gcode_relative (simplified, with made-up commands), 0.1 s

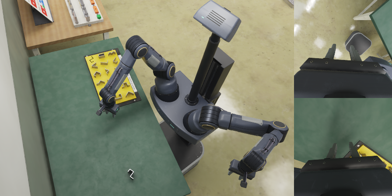R 446 -219 79, -3 -2 -100, 41 -91 1, 39. L 152 500 197, 0 0 -100, 48 -88 0, 45. Base. Camera 789 483 1457, -36 -41 -84, -80 60 6

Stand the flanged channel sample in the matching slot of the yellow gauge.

T1 G91 G1 X6.5 Y23.7 Z0.3 A0.1 B0.1 C-0.5 S39.3
